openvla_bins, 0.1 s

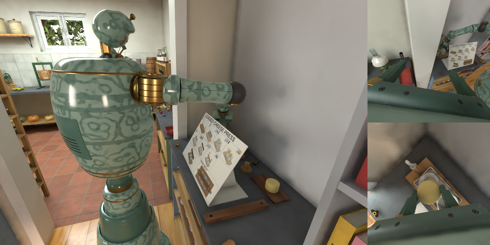R 250 32 1107, 12 72 68, 97 8 -25, 54. L -325 -379 1188, 89 45 6, -17 46 -87, 110. Base. Camera 593, -1 -93 -38

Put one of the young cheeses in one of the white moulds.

128 128 130 129 128 128 122 128 128 128 128 128 128 255 128 128 128
